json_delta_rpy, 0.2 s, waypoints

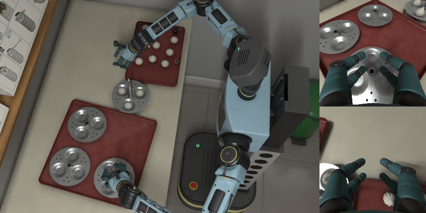R 597 -268 834, 54 5 -84, 9 -100 0, 29, tips 19 -23 131, 19 23 131, -19 23 131, -19 -23 131. L 524 266 817, 48 -57 -67, -77 -64 0, 29, tips 19 22 131, 19 -23 131, -19 -23 131, -19 23 131. Base. Camera 305 699 2390, 4 -44 -90, -99 -14 3

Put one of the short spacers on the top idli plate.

{"right": {"position": {"x": -35.2, "y": -79.6, "z": -11.3}, "rotation": {"roll": 0.6, "pitch": -7.7, "yaw": -24.1}, "thumb": {"thumb_x": 0.0, "thumb_y": 0.5, "thumb_z": -0.3}, "index": {"index_x": 0.0, "index_y": -0.7, "index_z": 0.0}, "middle": {"middle_x": 0.0, "middle_y": -0.6, "middle_z": 0.0}, "ring": {"ring_x": 0.0, "ring_y": -0.1, "ring_z": 0.0}}, "left": {"position": {"x": -0.1, "y": 0.0, "z": -0.1}, "thumb": {"thumb_x": 0.0, "thumb_y": -0.3, "thumb_z": 0.0}, "index": {"index_x": 0.0, "index_y": 0.5, "index_z": 0.2}, "middle": {"middle_x": 0.0, "middle_y": 0.9, "middle_z": 0.0}, "ring": {"ring_x": 0.0, "ring_y": 0.4, "ring_z": 0.0}}, "base": {"forward": -0.2, "left": -0.1, "turn_left": 0.0}}
